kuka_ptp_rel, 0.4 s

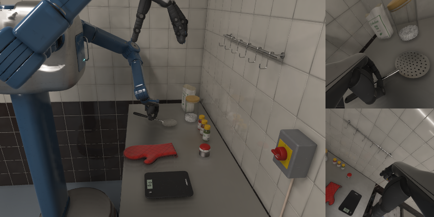R joints 88 80 -46 123 88 -98 40, 553 -441 686, 0 0 -100, 100 0 0, 136, tips 21 -15 175, 30 148 177, 6 149 178, -18 150 173, -40 147 146. L joints 62 37 -109 108 33 -96 148, 576 220 19, 1 -1 -100, -49 -87 0, 0, tips 25 -55 154, 27 -77 156, 9 -61 92, -14 -58 83, -30 -58 75. Torso joints 666. Camera 488 -1302 804, 9 90 -42, 100 -9 2

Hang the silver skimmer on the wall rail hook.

R: PTP_REL {A1 -0.05, A2 0.05, A3 -0.02, A4 0.00, A5 -0.01, A6 0.08, A7 -0.03}
L: PTP_REL {A1 4.81, A2 2.33, A3 0.28, A4 6.57, A5 1.87, A6 -1.71, A7 -4.32}
L: SET_thumb({thumb_x -1.1, thumb_y 4.0, thumb_z 1.2})
L: SET_index({index_x -1.1, index_y -3.1, index_z 1.4})
L: SET_middle({middle_x 0.0, middle_y -0.1, middle_z 4.3})
L: SET_ring({ring_x 0.4, ring_y 0.0, ring_z 3.7})
L: SET_little({little_x -0.6, little_y 1.0, little_z 3.3})
